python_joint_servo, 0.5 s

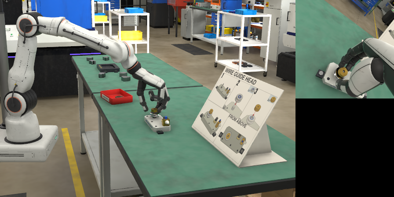R joints 12 6 103 12 44 -48, 655 -49 71, 0 1 -100, 98 18 0, 35, tips 23 43 176, 36 97 179, 9 101 181, -14 57 93, -30 56 84. Torso joints 358. Base. Camera 631 -1828 620, 0 96 -27, 100 0 0
arm.servo_j([0.211, 0.112, 1.805, 0.208, 0.769, -0.840])
arm.gripper.move(0.035)
arm.move_thumb(0.023, 0.043, 0.176)
arm.move_index(0.036, 0.097, 0.179)
arm.move_middle(0.009, 0.101, 0.181)
arm.move_ring(-0.014, 0.057, 0.093)
arm.move_little(-0.030, 0.056, 0.084)
torso.move(0.358)
base.move(0.000, 0.000, 0.000)

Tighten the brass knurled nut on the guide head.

arm.servo_j([0.184, 0.149, 1.761, 0.158, 0.762, -0.771])
arm.gripper.move(0.027)
arm.move_thumb(0.021, 0.042, 0.176)
arm.move_index(0.034, 0.091, 0.178)
arm.move_middle(0.009, 0.091, 0.178)
arm.move_ring(-0.014, 0.058, 0.093)
base.move(0.000, -0.001, -0.003)
